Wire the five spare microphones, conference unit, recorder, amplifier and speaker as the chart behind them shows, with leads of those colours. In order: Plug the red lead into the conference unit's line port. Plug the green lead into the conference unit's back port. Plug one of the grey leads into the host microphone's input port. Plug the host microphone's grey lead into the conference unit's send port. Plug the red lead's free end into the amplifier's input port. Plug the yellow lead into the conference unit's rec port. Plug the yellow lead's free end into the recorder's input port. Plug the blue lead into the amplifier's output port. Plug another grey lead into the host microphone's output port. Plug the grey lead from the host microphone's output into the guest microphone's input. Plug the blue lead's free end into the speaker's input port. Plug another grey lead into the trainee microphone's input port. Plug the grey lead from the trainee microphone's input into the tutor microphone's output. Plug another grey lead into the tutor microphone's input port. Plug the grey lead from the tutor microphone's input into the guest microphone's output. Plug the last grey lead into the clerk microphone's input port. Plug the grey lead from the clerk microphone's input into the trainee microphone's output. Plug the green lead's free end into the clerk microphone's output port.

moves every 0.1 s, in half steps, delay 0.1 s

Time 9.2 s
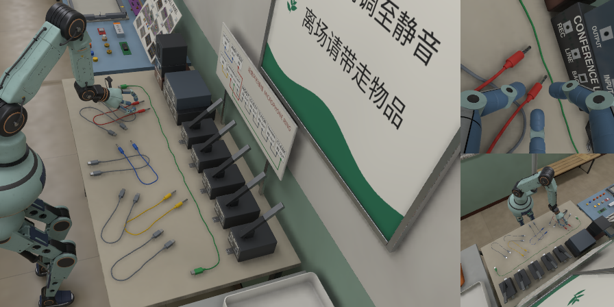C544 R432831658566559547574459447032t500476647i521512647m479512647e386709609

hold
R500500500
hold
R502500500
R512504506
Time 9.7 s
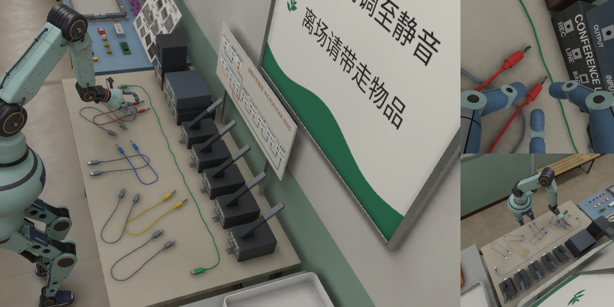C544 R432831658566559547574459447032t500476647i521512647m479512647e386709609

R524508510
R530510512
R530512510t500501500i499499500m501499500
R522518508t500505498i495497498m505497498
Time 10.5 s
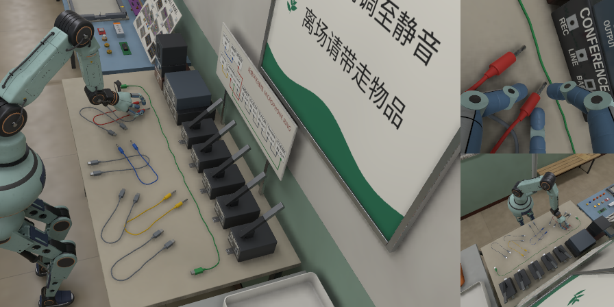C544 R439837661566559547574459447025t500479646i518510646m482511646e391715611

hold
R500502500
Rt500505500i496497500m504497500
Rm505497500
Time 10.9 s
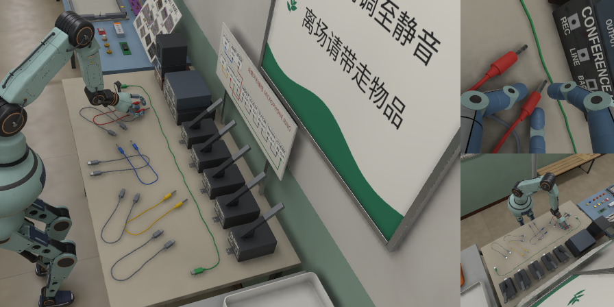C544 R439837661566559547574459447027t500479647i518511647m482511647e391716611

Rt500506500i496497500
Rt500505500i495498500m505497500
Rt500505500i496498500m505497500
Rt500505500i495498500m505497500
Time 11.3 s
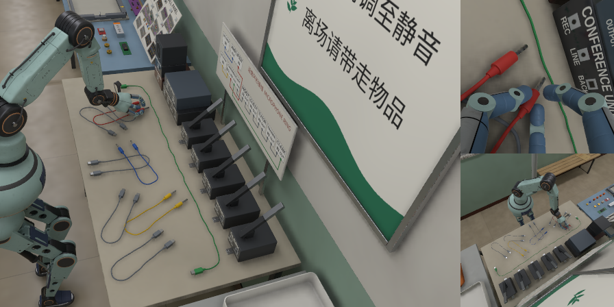C544 R439837661566559547574459447014t500485647i513508647m487508647e391716611

Rt500502499i499499499m502499498
Rt500504497i496497497m506496496
Rt500507495i493496495m510493493
Rt500508496i492496496m510492494
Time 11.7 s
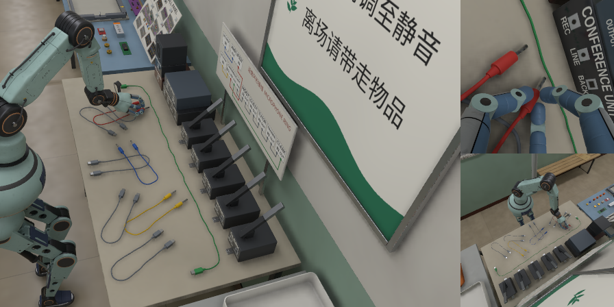C544 R439837661566559547574459447008t500487646i508505644m489508646e391716611

Rm508492495
Ri498498499
Rt500506497i501500500m506494496
Rt500503499i504502502m503495498
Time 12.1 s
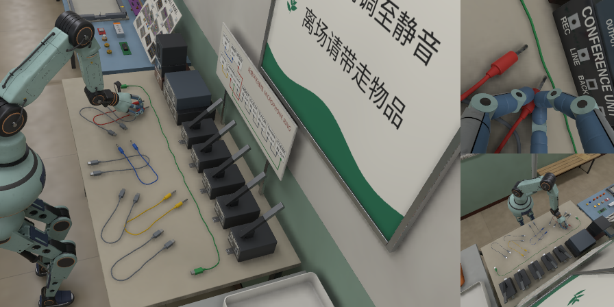C544 R439837661566559547574459447004t500487646i504502642m491508646e391716611

Rm502496499
R500498500i503502502
R500484500
R502468502500502500500
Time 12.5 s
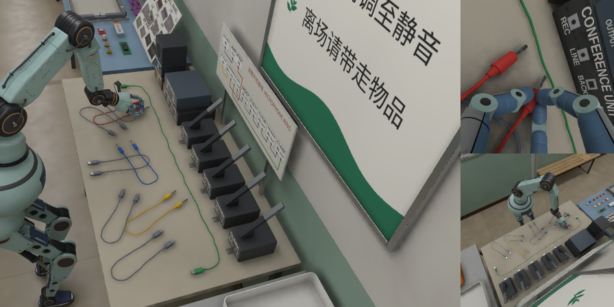C544 R439836661566559547574459447007t500487647i508504644m491508646e391715610

R504462512500516500500
R508466522498530500500
R508480528498538500500
R508494528498540500500t500504498i499500499m504495497
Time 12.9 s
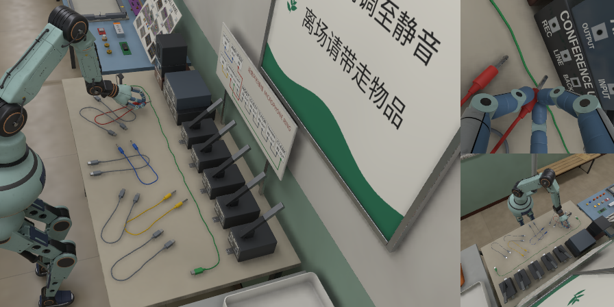C544 R441829665574559533563458434004t500489645i508504644m492506645e385712612

R512502528496538500500t500503499i497499499m504497498
R516508528496534500500t500500502i501501503m499500502
R512508520498520498500t500499500i500500501m500499500
R506504506t500499501i502502502m498501502
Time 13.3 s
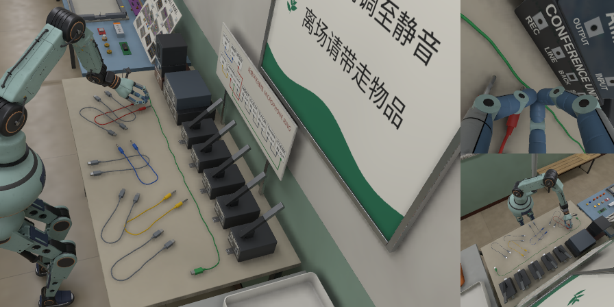C544 R444831670579559514546456423003t500490646i508505646m492504646e382718619

Ri500500501
R500500500t500496501i504502501m495503501
R494502496500494500500t500486500i512507500m487507500
R486502488500488500500t500487500m488507500
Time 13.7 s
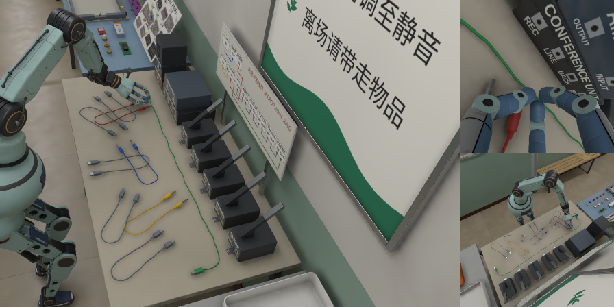C544 R444831670580559514546456423008t500488646i510506647m490506646e382718619

R478504480502476500500
R472506474504464502500
R470506472504460502500
R470508474504460502500
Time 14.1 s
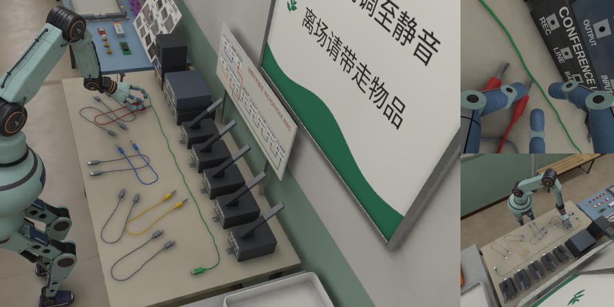C544 R438832665573559534564458436032t500476646i521512646m479512647e384713614

R476508480502468502500
R482506484502480502500
R490502490502490500500
R498500496500496500500
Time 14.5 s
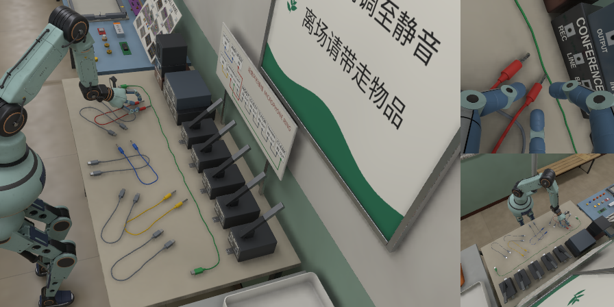C544 R434833662566559547574460446032t500476646i521512646m479512647e387712610

hold
hold
R514504504500494500500
R528510508500490500500
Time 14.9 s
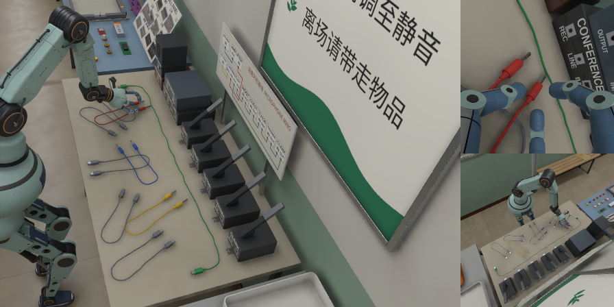C544 R435833662565559549575460448032t500476646i521512646m479512647e388712610

R536512508500488500500
R532512508500488500500
R522516506t500503499i496497498m505497498
R512520506t500502500i498499500m502499500
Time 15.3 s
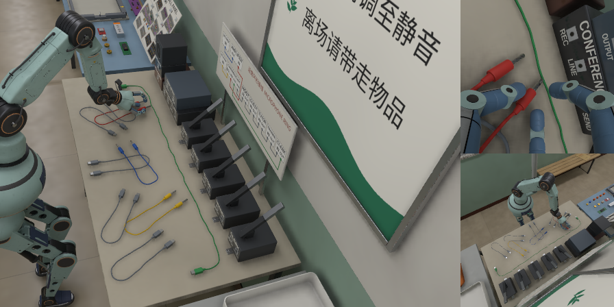C544 R441836664561559553579460454031t500477646i520512646m480512646e393715609

R504518504t500502499i497498499m504498499
R500510502t500505499i494496498m506496498
R500508500t500499501i499500500m501499500
Rt500502500i496498499m504497499
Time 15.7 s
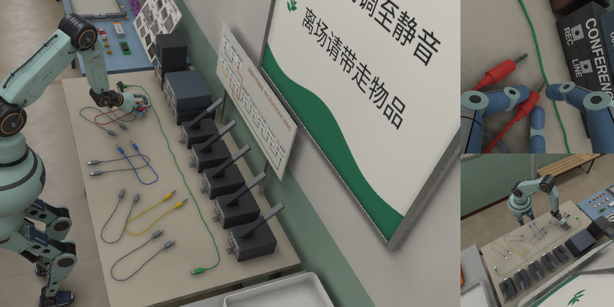C544 R442839665561559553579460454019t500483644i515509645m485509645e394718610

Rt500502500i496498499m504498499
Ri495497498m505497498
Rt500503499i494497497m505497497
Rt500503499i495497498m505496497
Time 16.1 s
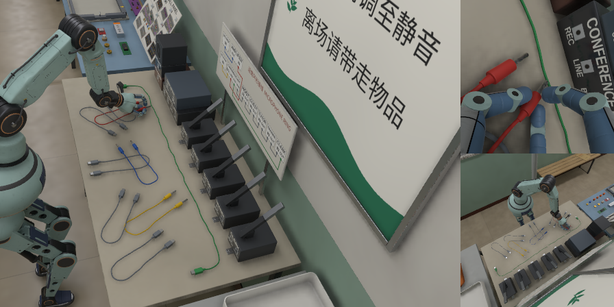C544 R442839665561559553579460454014t500484644i512507644m488508644e394718610

Ri497498499m504496498
hold
Rt500503499m503495498
hold
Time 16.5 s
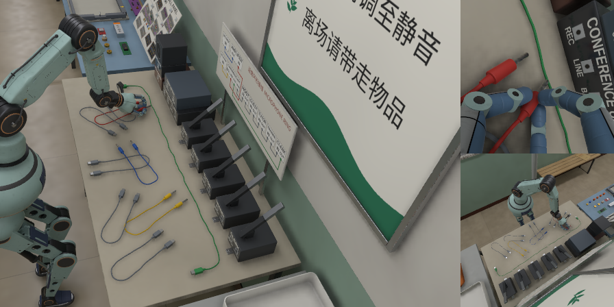C544 R442839665561559553579460454010t500485644i508505642m489508644e394718610

R500500498i499500500
R500484500m504494498
R502468502500504500500t500502500i501500501m502495499
R508462510502520498500t500501500i504502502m499497500
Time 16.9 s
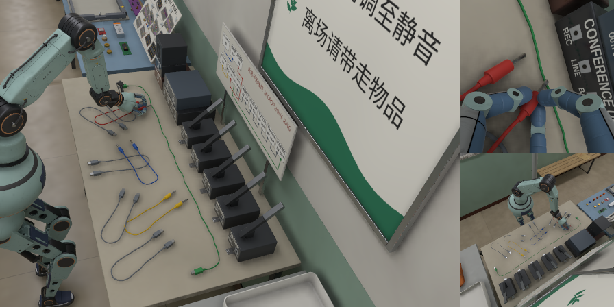C544 R442835665562559553579460453010t500485645i508505642m489508644e393715609

R514468518504538498500t500500501i505502502m498498500
R516484524504544498500t500501500i503502502m499498500
R518502524504542498500t500502499i501501500m501497499
R518514518502528498500t500503498i498499499m503497498
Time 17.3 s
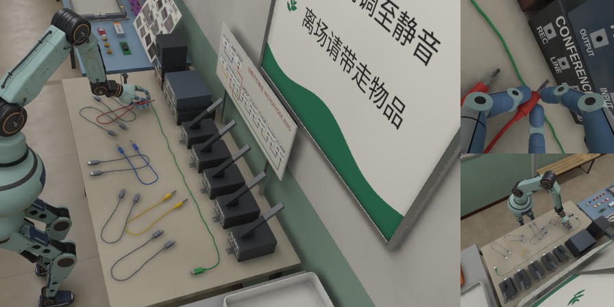C544 R446832669575556535561460432014t500484646i512507644m486507645e387716614

R516518510500512498500t500504498m505497498
R508510504500504498500t500502499m503498499
Rt500500501i502501501m500499500
R500500500
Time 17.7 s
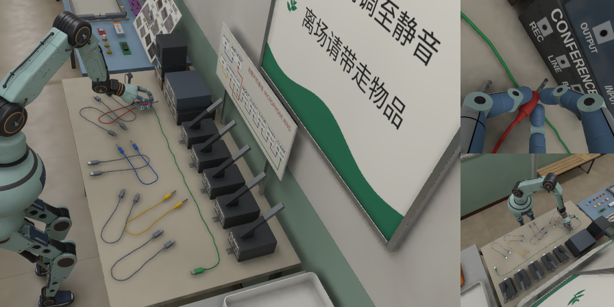C544 R448834670577556530557460428012t500484645i510506643m487508645e387720617

Rt500501500m500498500
Rt500503499i500500501m501498500
hold
R500498500m502498499
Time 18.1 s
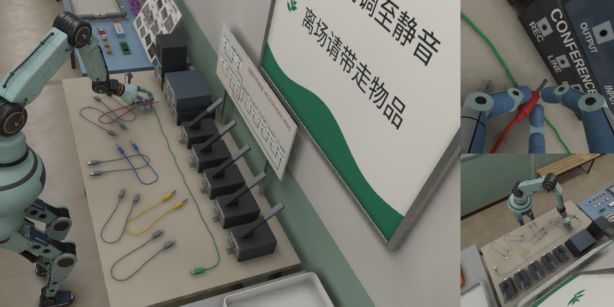C544 R448834670578556530557460428014t500485646i512507645m486507646e387720617

R508494504500502504500m503498499
R516488508498506508500
R520486510498508510500i499500500
R520486510498508510500
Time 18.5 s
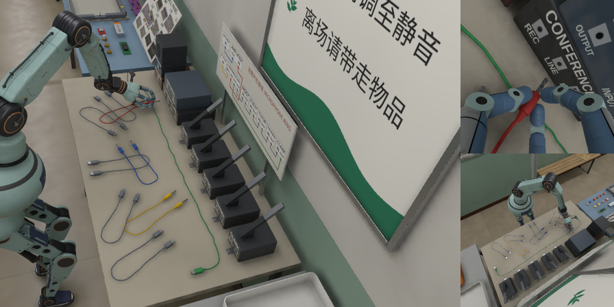C544 R451833671576559527556461427013t500485646i511507645m487508646e388719616

R526490512
R534496514
R530500510
R520500508
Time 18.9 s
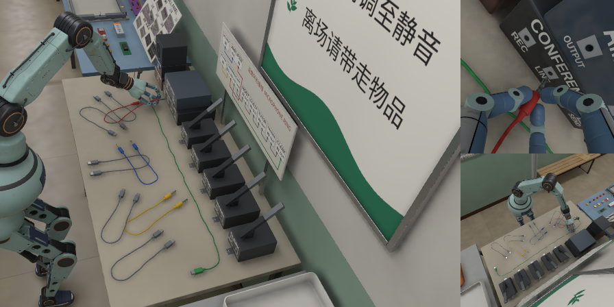C544 R457831673575562525555463425013t500485646i511507645m487508646e390720615

R514498506
R514498506
R516500506
R516500506
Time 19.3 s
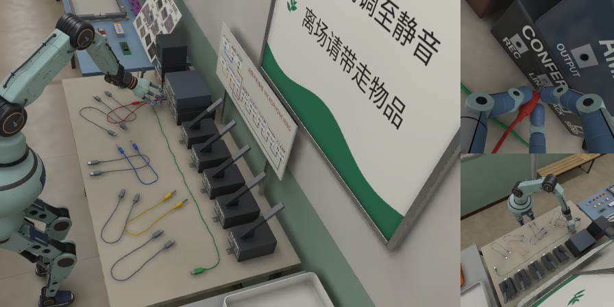C544 R461831675575562525555463425013t500485646i511507645m487508646e391721615

hold
hold
Rt500502500i500499500m503498499
hold
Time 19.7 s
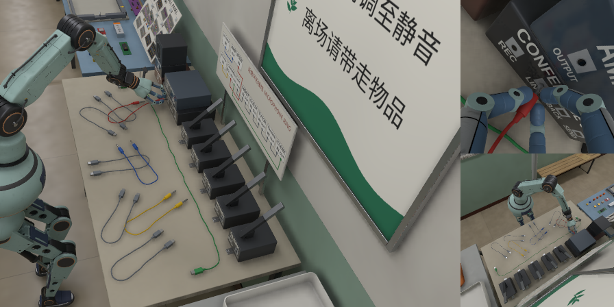C544 R462831675575562525555463425012t500485645i511506645m488507646e391721615

Rm502498499
Rt500500499i500501500m500499500
Rt500499500i501501500m499500500
Rt500496500i503502500m497502500
Rt500495500i505503500m495503500
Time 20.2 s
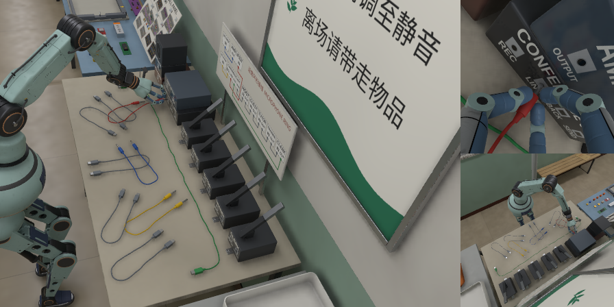C544 R462831675575562525555463425013t500485646i511507645m487508646e391721615

Rt500493500i507504501m493504500
Ri507504501
Rt500497501
R500502500t500498501i503502501
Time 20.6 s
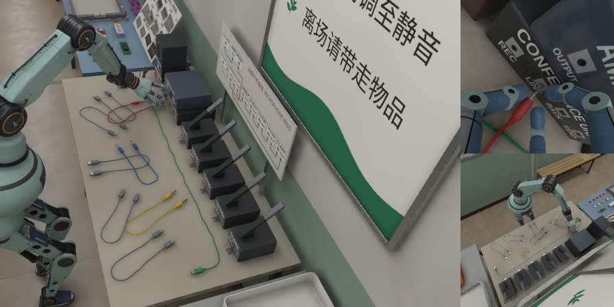C544 R462831675575562525555463425027t500478646i518511646m481511646e391721615

R494512496502498488500
R484520492506494476500
R472518488508492470500
R464512486508492468500
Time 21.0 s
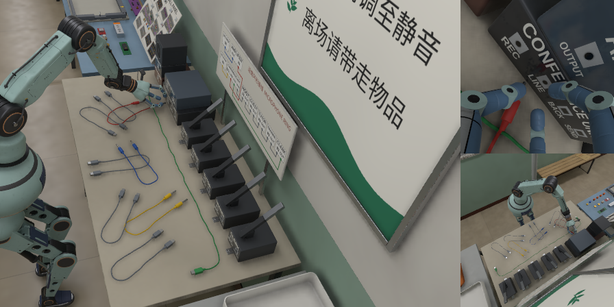C544 R460833674580552528553459426031t500477647i520512646m480512646e391725618

R474506492506496478500
R490502498502498492500
hold
hold
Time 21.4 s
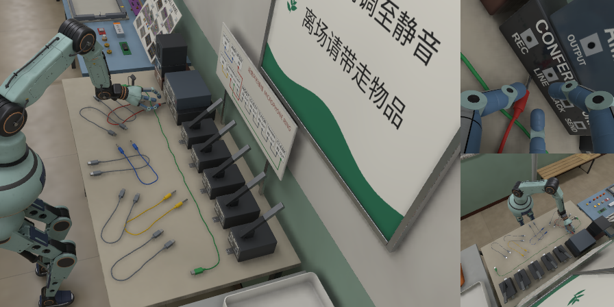C544 R455834673585541533550454426031t500477647i520512646m480512646e390728620

R502502500496492506500i501500500m499500500
R506502500492482514500
R508500498492478516500
R506500498492476516500
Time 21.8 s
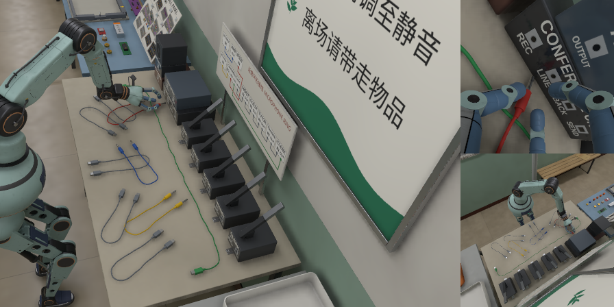C544 R456834673579547538559455433031t500477647i521512646m479512646e393724616

R504502500490476516500
R506504500490478516500t500501500
R508510502t500504499i495498499m504498499
R508518504498496504500t500501500i498499500m502499500
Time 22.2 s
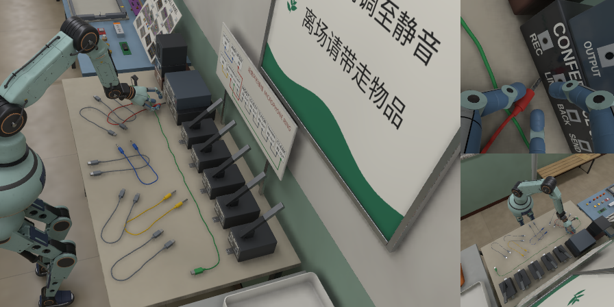C544 R457836673567558546573459446031t500477647i521512646m479512646e396721611

R502518504t500503499i496498499m503498499
R500512502t500499501i501500501m500500501
Rt500498501
R502506498
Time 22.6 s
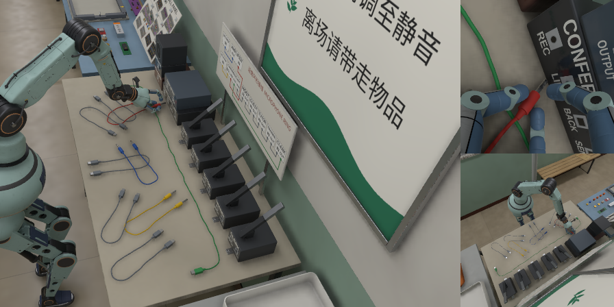C544 R457838674566559547574459446025t500481646i518511646m482511646e397723612

Rt500502501i496498500m503498501
Rt500503501i495497500
Rt500503501m503497500
R502506500500500500500t500503501i495497500m504496500
